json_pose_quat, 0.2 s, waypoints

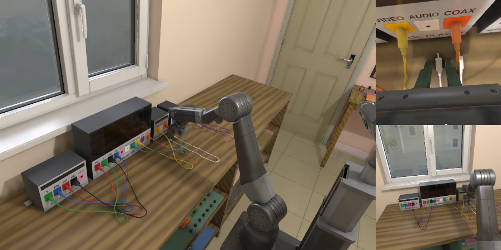R 688 -199 22, 42 0 -91, -1 -100 0, 26. Base. Camera 7 811 851, 42 -74 -52, -83 -55 11
{"arm": {"position": [0.688, -0.199, 0.022], "rotation": [0.001, 0.976, -0.004, 0.216], "gripper": 0.026}, "base": [0.000, 0.000, 0.000]}

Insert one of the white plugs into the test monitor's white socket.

{"arm": {"position": [0.688, -0.200, 0.016]}}
